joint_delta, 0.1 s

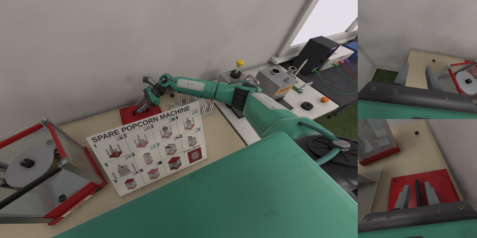R joints 58 30 -73 74 -62 51 -72, 664 -34 96, 1 84 -55, 100 -1 0, 36. L joints 109 124 -79 117 -81 64 -6, 369 653 449, 82 0 -58, 0 -100 0, 40. Torso joints 637. Base. Head -24 54. Camera 121 -27 678, 54 -24 -81, -41 -91 0

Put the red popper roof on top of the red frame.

R489488500482498495484500 L500500500501500500500500 B500500500
